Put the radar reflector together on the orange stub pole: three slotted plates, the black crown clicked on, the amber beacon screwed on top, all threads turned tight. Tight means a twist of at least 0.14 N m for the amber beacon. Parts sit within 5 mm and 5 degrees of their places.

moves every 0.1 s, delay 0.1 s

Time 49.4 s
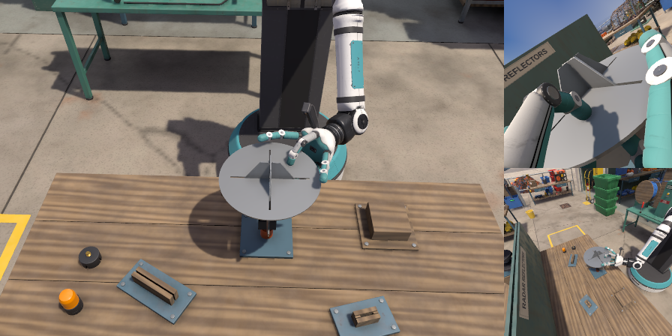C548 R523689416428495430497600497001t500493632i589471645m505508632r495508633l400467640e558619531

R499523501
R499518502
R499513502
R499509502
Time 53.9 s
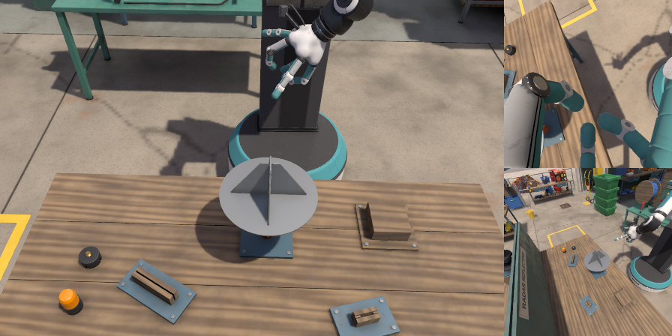C548 R517661476437578506577561518026t500479633i612463629m512517632r488517633l391465633e551549553

hold
hold
R499499502t500493506m504505506r496505506
Rt500473515m516522515r484522515
Rt500449516m528538516r472538516l497499498
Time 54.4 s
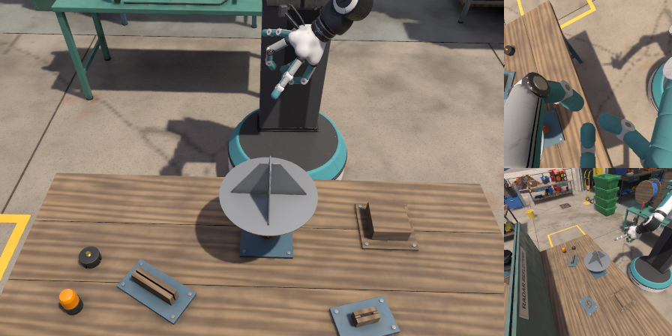C548 R517661476437578506577561518029t500478634i612463629m513518634r487518634l391465633e551549553

Rt500446508m534547508r466547508l498499498
Rt500458499m525534500r476534500l496499496
Rt500478496m515521496r485521496
Rl498499498
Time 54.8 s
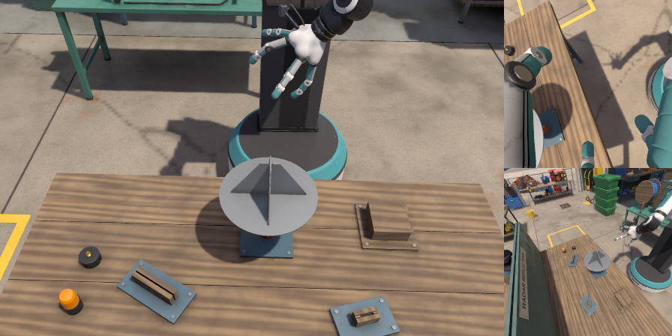C548 R517661476437578506577561518144t500419649i612463629m546564649r453564649l389464631e551549553

hold
hold
hold
hold
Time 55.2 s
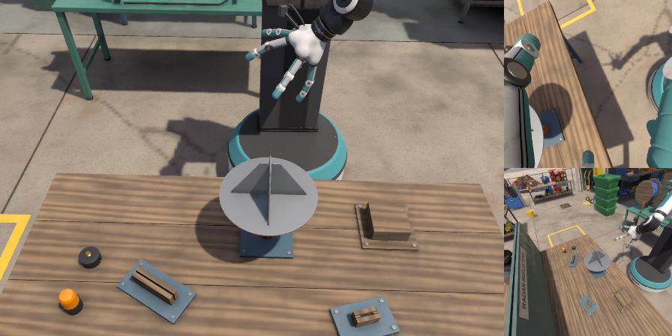C548 R517661476437578506577561518158t500410647i612463629m552573647r447573647l387463629e551549553

B502498500
B505493500
B509486500
B512480500
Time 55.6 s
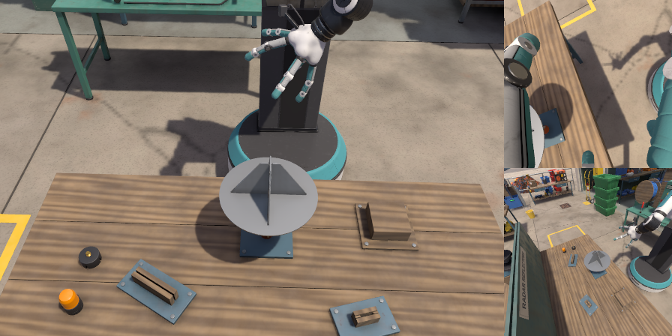C548 R516661475437578506577561518158t500410646i612463629m552573647r447573647l387463629e548549551

B516475500
B520470500
B523465500
B526461500
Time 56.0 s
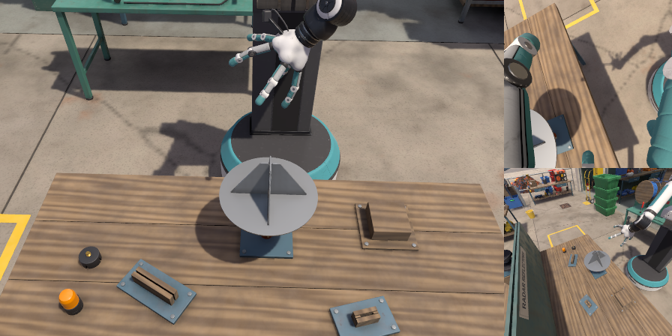C548 R506661469437578506577561517158t500410646i612463629m552573647r447573647l387463629e539549545

B528457499
B531453499
B533449500
B536446500
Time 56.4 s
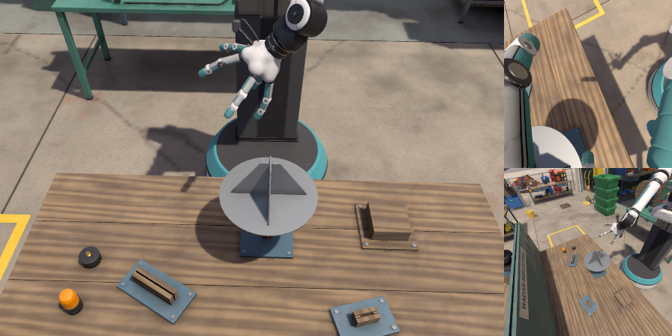C548 R487661457437578506577561517158t500410646i612463629m552573647r447573647l387463629e521549533

B537444500
B538442500
B539440500
B540439499
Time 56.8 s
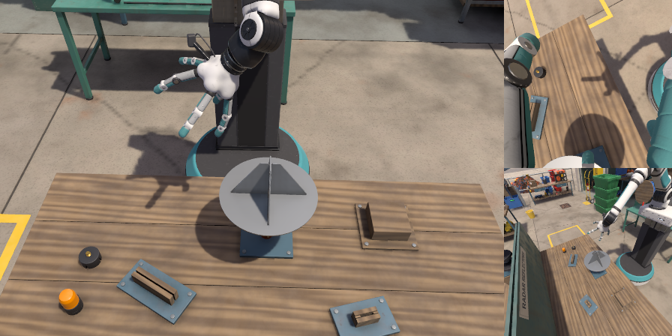C548 R463661441437578506577561517158t500410646i612463629m552573647r447573647l387463629e497549517

B540439499
B540439500
B540440500
B539442500
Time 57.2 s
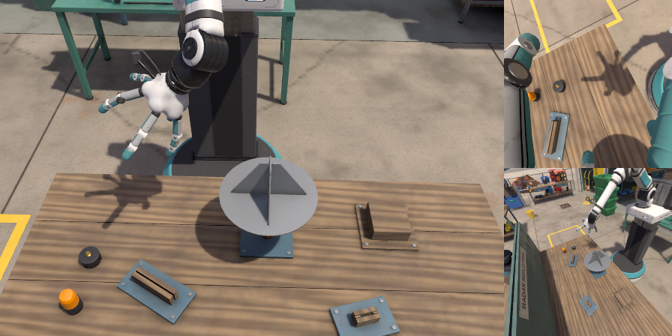C548 R436661423437578506577561517158t500410646i612463629m552573647r447573647l387463629e470549500

B537444500
B535445500
B534448499
B532452499
